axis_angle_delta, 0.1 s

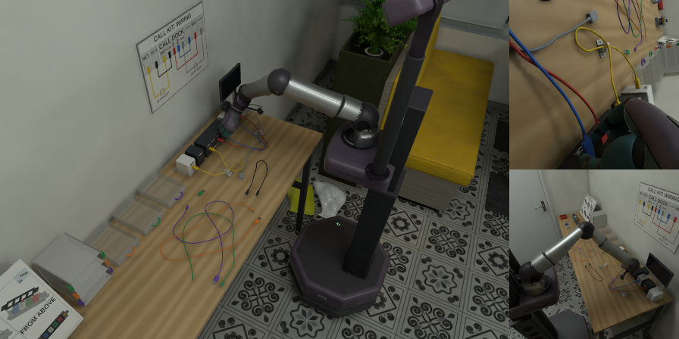R 677 40 873, 51 2 -86, -27 95 -14, 5, tips 17 34 125, 16 66 126, 6 43 73, -10 40 64, -21 39 59. Base. Camera -122 1251 2112, 32 -62 -72, -88 -47 0

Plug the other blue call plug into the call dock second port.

position: 0.0 0.0 -0.1; gripper: 0.0; thumb: -0.1 0.5 -0.2; index: 0.0 -0.8 -0.1; middle: 0.0 0.0 0.1; ring: 0.0 0.0 0.1; little: 0.0 0.0 0.0
base: 0.0 0.0 0.0
